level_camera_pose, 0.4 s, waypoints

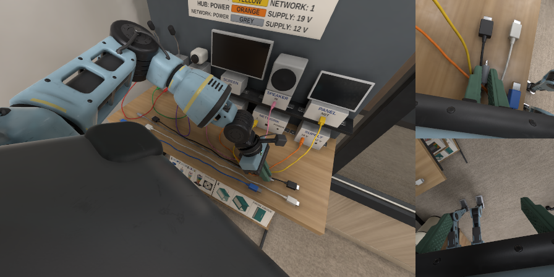R 417 206 -46, 0 100 0, 71 0 -70, 110. L 191 492 257, 51 82 -27, -47 0 -88, 11. Base. Head 44 50. Camera 512, 0 77 64, 100 0 0
R604551239500600500571500430110 L548623314551582473453500412011 B500500500 E500500

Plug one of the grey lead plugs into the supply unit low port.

L550609315555582483469501405000 E499500
